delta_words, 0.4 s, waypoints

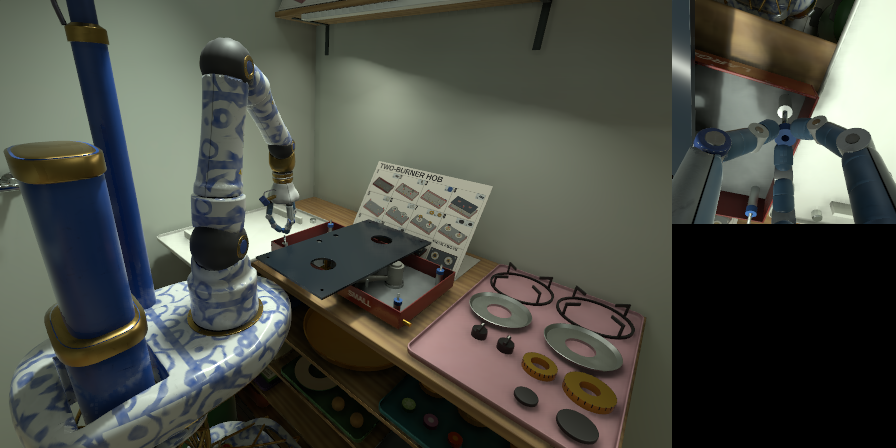R -140 420 962, 2 100 1, -54 0 84, 14, tips 0 -14 146, 14 8 146, -14 7 146. Base. Camera 527, 2 38 92, 100 -4 0

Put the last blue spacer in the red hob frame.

R down 6 near 1 tipaway 0 close 14t500508496i489495495m512493494 B500500500
